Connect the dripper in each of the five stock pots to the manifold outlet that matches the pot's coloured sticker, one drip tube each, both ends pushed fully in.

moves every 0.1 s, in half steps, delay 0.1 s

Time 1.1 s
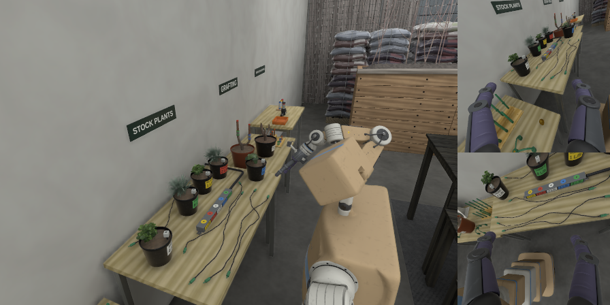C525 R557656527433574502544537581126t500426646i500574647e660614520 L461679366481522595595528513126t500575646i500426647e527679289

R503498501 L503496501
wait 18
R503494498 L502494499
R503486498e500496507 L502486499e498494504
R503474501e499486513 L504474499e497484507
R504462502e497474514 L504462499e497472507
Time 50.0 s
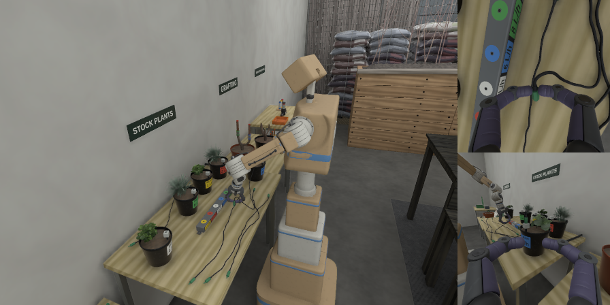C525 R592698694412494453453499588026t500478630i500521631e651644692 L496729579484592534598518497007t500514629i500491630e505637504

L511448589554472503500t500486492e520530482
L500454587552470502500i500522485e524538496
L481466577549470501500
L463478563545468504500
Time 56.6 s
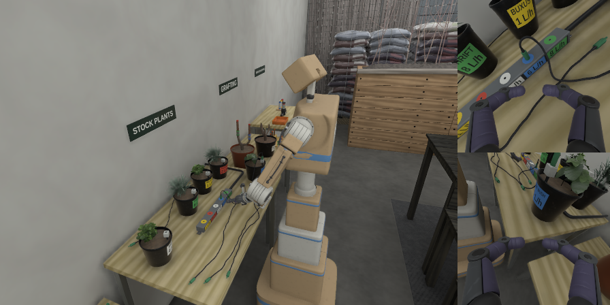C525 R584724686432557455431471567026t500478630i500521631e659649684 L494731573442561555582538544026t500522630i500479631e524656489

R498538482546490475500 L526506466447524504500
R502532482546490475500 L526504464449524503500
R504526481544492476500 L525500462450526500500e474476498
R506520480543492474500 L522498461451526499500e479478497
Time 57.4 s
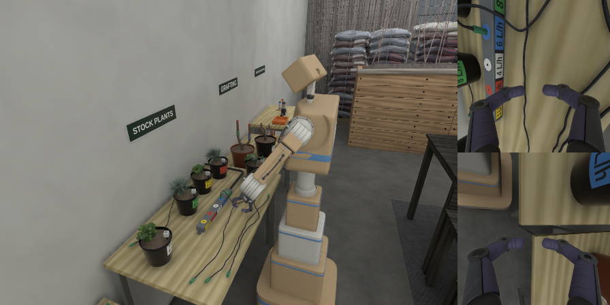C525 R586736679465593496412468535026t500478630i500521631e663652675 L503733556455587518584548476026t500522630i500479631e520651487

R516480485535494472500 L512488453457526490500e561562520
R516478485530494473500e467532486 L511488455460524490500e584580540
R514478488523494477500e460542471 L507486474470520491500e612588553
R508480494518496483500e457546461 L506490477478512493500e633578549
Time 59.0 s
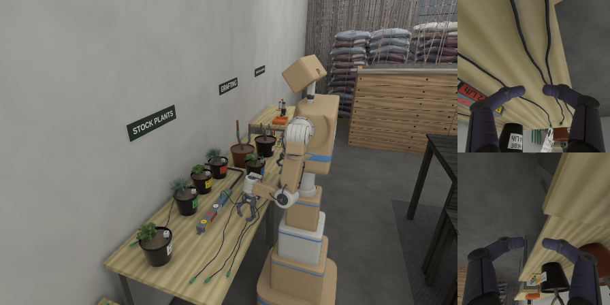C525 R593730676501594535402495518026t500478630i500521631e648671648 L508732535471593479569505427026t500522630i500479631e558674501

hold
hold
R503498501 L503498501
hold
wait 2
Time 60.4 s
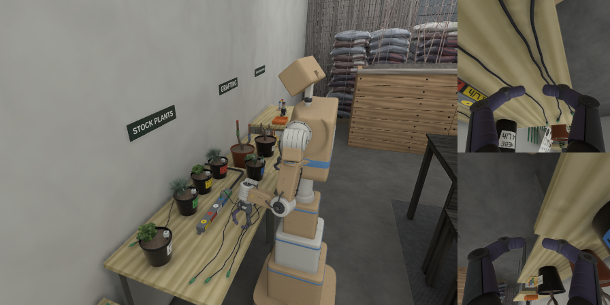C525 R583730656501594535402495518026t500478630i500521631e638671628 L499732515471593479569505428026t500522630i500479631e548674481

B502567501
B502569501
B503569501
B503570501
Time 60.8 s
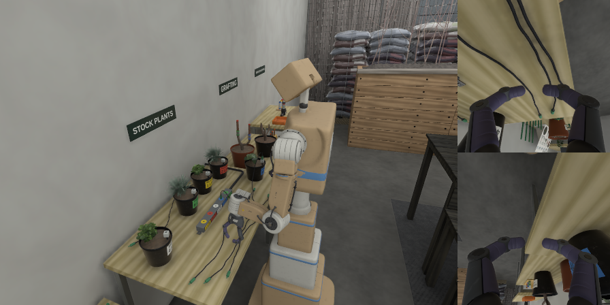C525 R570730630501594535402495517026t500478630i500521631e626671602 L487732489471593479569505428026t500522630i500479631e536674455

B502566501
B502561500
B502556500
B502549500
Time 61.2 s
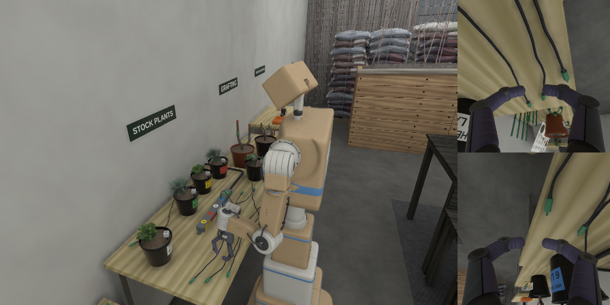C525 R558729606501594535402495517026t500478630i500521631e614671578 L475732465471594479569505428026t500522630i500479631e525674431

B502541501
B501531501
B501521500
B500509500
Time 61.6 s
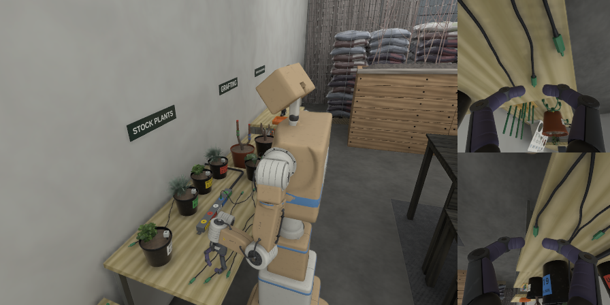C525 R552729594501594535402495517026t500478630i500521631e609671568 L469732453471594479569505428026t500522630i500479631e520674420

hold
hold
hold
hold
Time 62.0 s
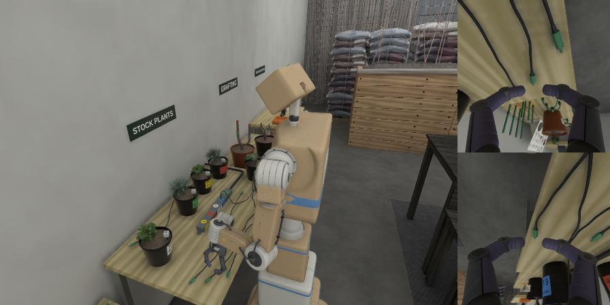C525 R552730593501594535402495517026t500478630i500521631e608671566 L469732452471593479569505428026t500522630i500479631e519674418

hold
hold
hold
R500512507499500496500 L498508501
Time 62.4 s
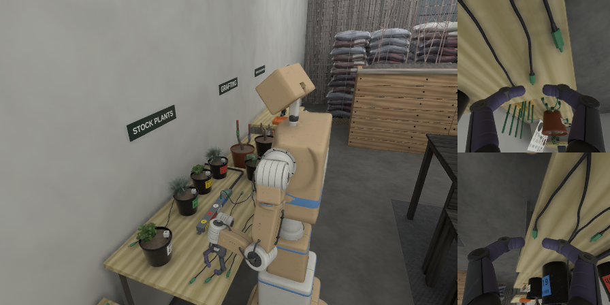C525 R552730593501594535402495517026t500478630i500521631e608671565 L469732452471593479569505428026t500522630i500479631e519674418

R497528517499500491500e487496549 L496522501500498500500
R493542526498500489500e484488573 L489534498
R495548532498502487500e477484582 L486542493500498500500
R499544527e476478580 L488538489e430468462
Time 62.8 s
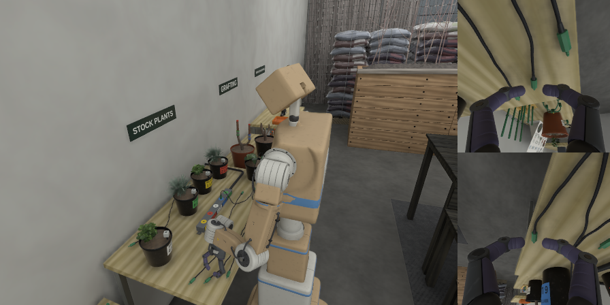C525 R551738598509594534402503518026t500478630i500521631e604669579 L467739452471593478570505429026t500522630i500479631e505670413

R504536521 L490528485502498499500
R508524512 L497518492
R507514503 L501512497
R503508498 L501508497
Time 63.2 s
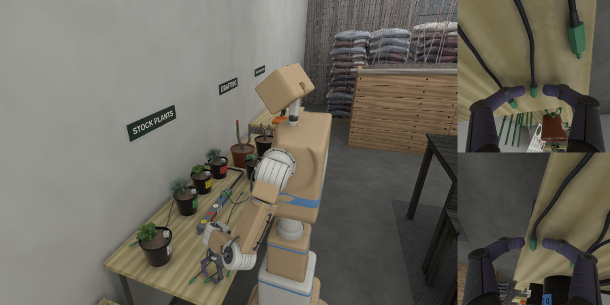C525 R552744601510593534402504518026t500478630i500521631e602664590 L465744450472593478571505429026t500522630i500479631e499666409

R502504499 L499506498
R499502498
Ri500501501
Lt500500501
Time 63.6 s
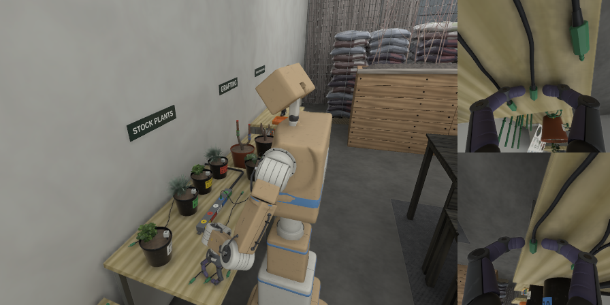C525 R552745602510594534402504518024t500478630i500519629e601664592 L465745450472593478571505429026t500521629i500479631e498666409

hold
Rt500505500i500497501 L503500501501500502500t500496501i500505500
hold
R502500496i500496501 Lt500496501i500505500
Rt500503500i500496501 Lt500497501i500505500
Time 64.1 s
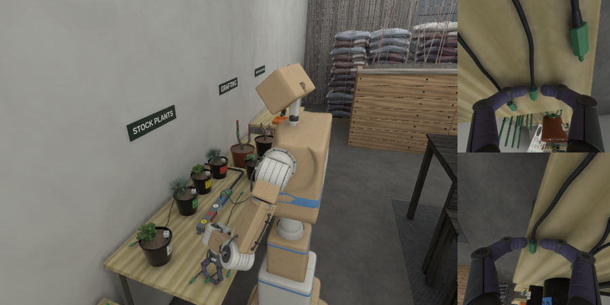C525 R552745601510594534402504518017t500483630i500516629e601664592 L465745450471593478571505429018t500518629i500484631e498666409

R503500498t500498500 Li500505500
Ri500496501 Lt500498501i500505500
Ri500496501 Lt500497501i500505500
Ri500496501 Lt500497501i500505500
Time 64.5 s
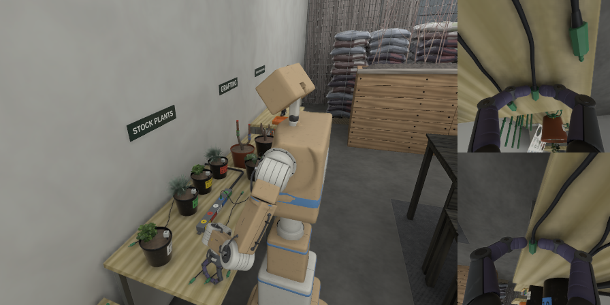C525 R552745601510594534402503518015t500481630i500513629e601664592 L465745450471593478571505429010t500515629i500489631e498666409

Ri500496501 Lt500500499i500503499
Ri500496501 Lt500497498i500507495
Ri500496501 Lt500493496i500512492
Ri500496501 Li500512492
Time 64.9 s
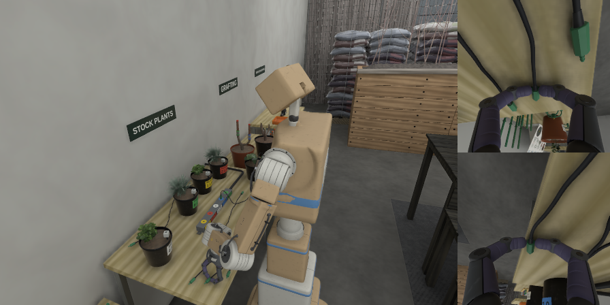C525 R552745601510594534402504518011t500481630i500508630e601664592 L465745450471593478571505429008t500515629i500491630e498665409

Rt500502500i500500501 Lt500492497i500513493
Rt500506498i500496498
Rt500509496i500492495
Rt500510495i500488492 Lt500492496
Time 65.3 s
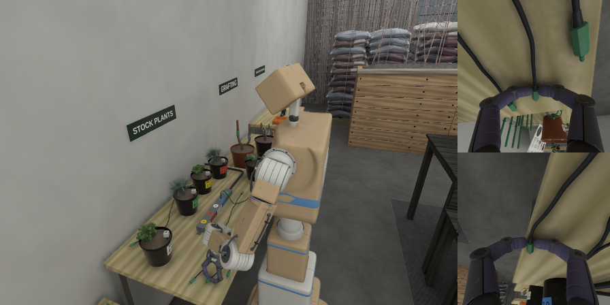C525 R552745601510594534402504518008t500483629i500508629e601664592 L465745450471593478571505429007t500514629i500491630e498665409

Ri500488493
Rt500509496i500487493
hold
hold
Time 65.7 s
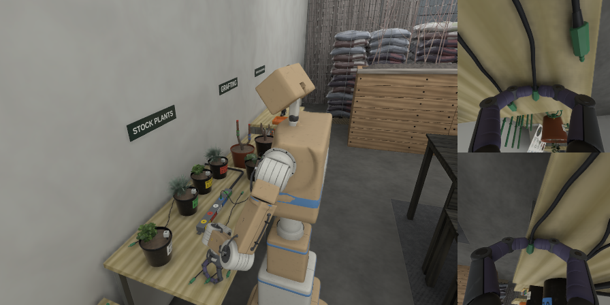C525 R552745601510594534402504518007t500484629i500508629e601664592 L465745450471593478571505429007t500514629i500491630e498665409

R501492497t500513493i500481488 L503492501t500488494i500519488
R498484494t500514492i500479485 L502482503503498501500t500486492i500521485
R488472482496504505500t500514493i500480486 L495466511510494501500t500487493i500520487
R474462467492508513500t500510496i500485491 L484454520517488501500t500490495i500515491
